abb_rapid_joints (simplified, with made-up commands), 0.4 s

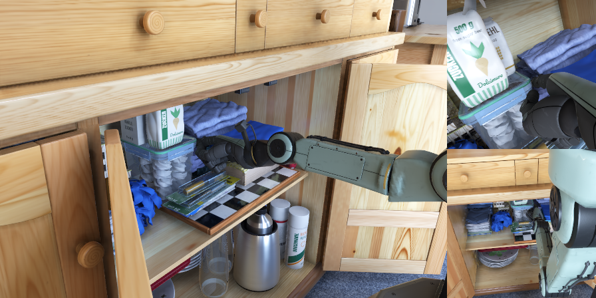R joints 93 13 75 14 -21 49, 106 -701 105, 57 -62 -55, -70 -71 8, 0, tips 35 99 103, 32 162 127, 7 48 77, -13 45 71. Torso joints 325. Camera 725 -98 497, -72 -59 -37, -63 77 2
MoveAbsJ [93.4,12.9,74.5,14.5,-21.0,49.3], v10, fine, tool0;
g_MoveTo 0.0;
Set_thumb [35.0,99.1,103.4];
Set_index [32.3,161.8,127.1];
Set_middle [6.9,48.0,77.3];
Set_ring [-13.2,45.1,70.8];
Set_torso [325.1];

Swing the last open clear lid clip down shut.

MoveAbsJ [93.8,9.8,79.9,14.1,-23.4,49.7], v60, fine, tool0;
Set_index [32.0,161.8,127.1];
Set_middle [6.9,47.5,77.7];
Set_ring [-13.2,45.1,70.7];
